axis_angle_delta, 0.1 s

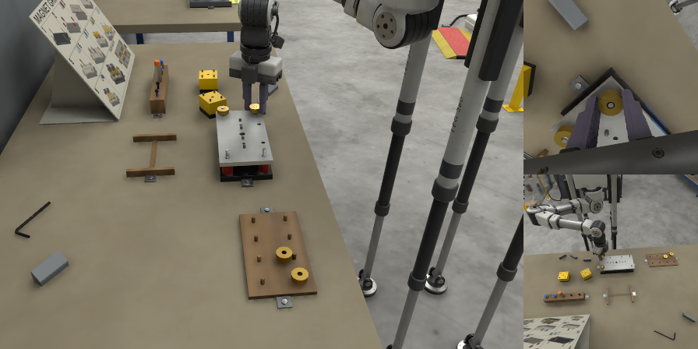R 579 37 69, 0 0 -100, -88 48 0, 26. Base. Camera 688 1062 608, -10 -81 -58, -99 11 2

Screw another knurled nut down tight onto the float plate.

position: 0.0 0.0 0.0; rotation: 0.00 0.00 -1.00 28.4; gripper: 0.1
base: 0.0 0.0 0.0
